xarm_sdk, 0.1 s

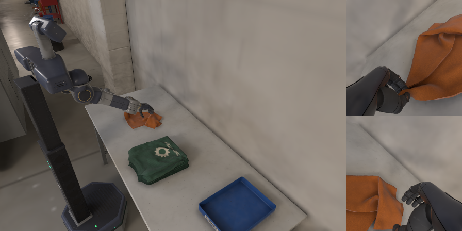R 599 -32 126, 15 0 -99, 99 -4 15, 53, tips 15 13 124, 21 80 125, 4 81 125, -13 81 122, -28 83 109. L 551 233 58, 4 -1 -100, -99 12 -4, 0, tips 18 -47 121, 19 -62 126, 4 -57 125, -13 -52 121, -27 -54 109. Base. Camera -288 -1315 1231, 55 59 -59, 73 -68 -1
right.set_servo_cartesian([598.6, -32.2, 126.5, 171.2, -0.2, 87.7])
right.set_gripper_position(467)
right.move_thumb(14.6, 12.7, 124.4)
right.move_index(20.7, 80.1, 125.4)
right.move_middle(4.3, 80.8, 125.4)
right.move_ring(-12.9, 80.8, 121.9)
right.move_little(-27.8, 83.0, 109.3)
left.set_servo_cartesian([551.0, 232.7, 58.0, -177.9, -0.2, -97.1])
left.set_gripper_position(0)
left.move_thumb(17.9, -46.6, 121.2)
left.move_index(19.5, -62.0, 126.2)
left.move_middle(3.6, -56.7, 124.6)
left.move_ring(-12.7, -52.2, 121.5)
left.move_little(-27.2, -54.1, 108.9)
base.move(0.0, 0.0, 0.0)

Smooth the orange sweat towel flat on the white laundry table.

right.set_servo_cartesian([568.0, -15.1, 116.1, 174.3, 0.2, 86.7])
right.set_gripper_position(479)
right.move_thumb(14.7, 12.2, 124.4)
right.move_index(20.7, 81.1, 125.4)
right.move_middle(4.3, 81.1, 125.4)
right.move_ring(-12.9, 81.8, 121.9)
right.move_little(-27.7, 83.6, 109.3)
left.set_servo_cartesian([551.0, 232.8, 57.9, -177.9, -0.2, -97.1])
left.move_thumb(19.0, -70.4, 108.1)
left.move_index(19.7, -39.1, 117.1)
left.move_middle(4.4, -49.0, 121.3)
left.move_ring(-12.7, -52.1, 121.4)
left.move_little(-27.1, -54.0, 108.9)
base.move(-0.1, -0.1, 0.0)
